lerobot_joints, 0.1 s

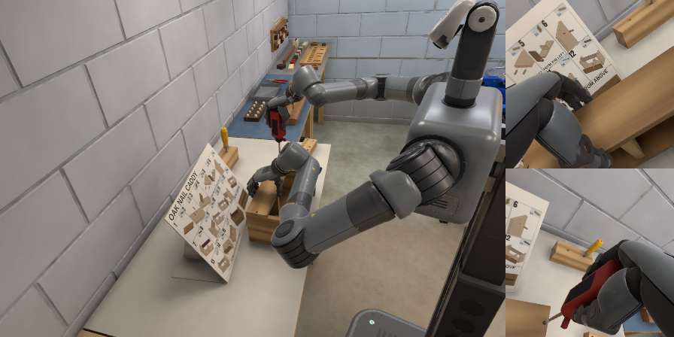R joints 55 53 -48 120 39 -94 74, 593 -123 320, 5 -2 -100, 99 -15 5, 35, tips 17 20 124, 26 71 125, 6 71 124, -14 65 121. L joints 45 40 -67 112 18 -83 91, 557 38 140, 3 -8 -100, -98 -19 -2, 69, tips 17 -4 124, 27 -89 124, 6 -90 124, -16 -90 121. Torso joints 774. Base. Camera 53 839 892, 47 -68 -57, -85 -52 -8
{"right_j1.pos": 54.9, "right_j2.pos": 53.1, "right_j3.pos": -48.3, "right_j4.pos": 119.9, "right_j5.pos": 39.4, "right_j6.pos": -94.3, "right_j7.pos": 73.7, "right_grip.pos": 36, "right_thumb_x.pos": 17.2, "right_thumb_y.pos": 19.8, "right_thumb_z.pos": 123.8, "right_index_x.pos": 25.7, "right_index_y.pos": 71.1, "right_index_z.pos": 125.0, "right_middle_x.pos": 5.6, "right_middle_y.pos": 71.5, "right_middle_z.pos": 124.4, "right_ring_x.pos": -14.2, "right_ring_y.pos": 65.2, "right_ring_z.pos": 121.3, "left_j1.pos": 44.6, "left_j2.pos": 40.1, "left_j3.pos": -66.8, "left_j4.pos": 111.7, "left_j5.pos": 18.1, "left_j6.pos": -82.9, "left_j7.pos": 90.8, "left_grip.pos": 72, "left_thumb_x.pos": 17.1, "left_thumb_y.pos": -4.1, "left_thumb_z.pos": 123.7, "left_index_x.pos": 27.5, "left_index_y.pos": -89.4, "left_index_z.pos": 124.5, "left_middle_x.pos": 5.6, "left_middle_y.pos": -89.7, "left_middle_z.pos": 124.0, "left_ring_x.pos": -16.4, "left_ring_y.pos": -89.7, "left_ring_z.pos": 121.1, "t1.pos": 773.7, "forward.pos": 0.0, "left.pos": 0.0, "turn_left.pos": 0.0}

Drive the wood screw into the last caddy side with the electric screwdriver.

{"right_j1.pos": 55.0, "right_j2.pos": 53.1, "right_j3.pos": -48.2, "right_j4.pos": 120.0, "right_j5.pos": 39.4, "right_j6.pos": -94.4, "right_j7.pos": 73.7, "right_grip.pos": 21, "right_thumb_x.pos": 24.4, "right_thumb_y.pos": 71.9, "right_thumb_z.pos": 97.8, "right_index_x.pos": 22.7, "right_index_y.pos": 39.1, "right_index_z.pos": 112.9, "right_middle_x.pos": 5.6, "right_middle_y.pos": 51.6, "right_middle_z.pos": 116.6, "right_ring_x.pos": -15.2, "right_ring_y.pos": 58.4, "right_ring_z.pos": 119.5, "left_j1.pos": 44.6, "left_j2.pos": 40.1, "left_j3.pos": -66.8, "left_j4.pos": 111.7, "left_j5.pos": 18.1, "left_j6.pos": -82.8, "left_j7.pos": 90.8, "left_grip.pos": 57, "left_thumb_x.pos": 19.4, "left_thumb_y.pos": -37.1, "left_thumb_z.pos": 119.7, "left_index_x.pos": 29.5, "left_index_y.pos": -71.4, "left_index_z.pos": 124.5, "left_middle_x.pos": 5.6, "left_middle_y.pos": -79.0, "left_middle_z.pos": 123.1, "left_ring_x.pos": -20.5, "left_ring_y.pos": -85.0, "left_ring_z.pos": 120.7, "t1.pos": 773.8, "forward.pos": 0.0, "left.pos": 0.0, "turn_left.pos": 0.0}
